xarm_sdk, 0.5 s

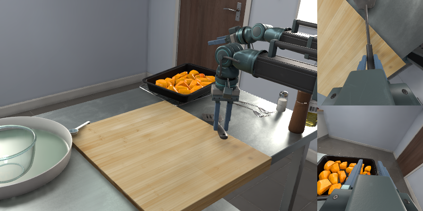R 577 -767 232, 66 -67 -35, -67 -73 15, 46. L 566 -293 77, -1 0 -100, -100 -6 1, 21. Camera 686 668 599, 8 -90 -43, -99 -10 3
right.set_servo_cartesian([577.1, -766.9, 231.8, 157.4, -67.7, -21.3])
right.set_gripper_position(486)
left.set_servo_cartesian([566.3, -292.9, 77.5, 179.6, 0.0, -86.3])
left.set_gripper_position(228)

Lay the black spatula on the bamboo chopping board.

right.set_servo_cartesian([577.3, -767.2, 236.2, 157.4, -67.7, -21.3])
left.set_servo_cartesian([570.0, -289.9, 82.3, 179.8, -0.2, -85.8])
left.set_gripper_position(1)
